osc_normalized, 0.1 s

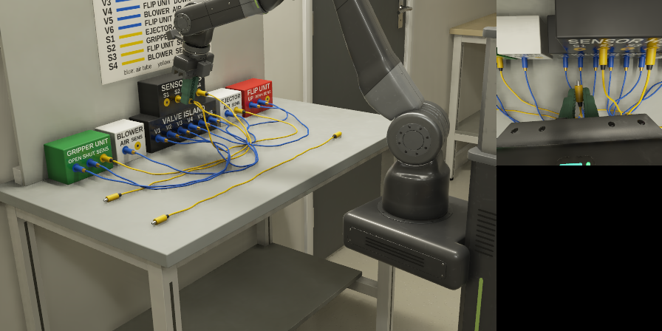R 649 174 149, 26 6 -96, 23 -97 0, 13. Base. Camera -733 1213 589, 70 -63 -35, -68 -73 -4

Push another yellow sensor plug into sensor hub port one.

[0.071, 0.008, -0.017, -0.012, -0.001, -0.022, 1.00, 0.000, 0.000, 0.000]
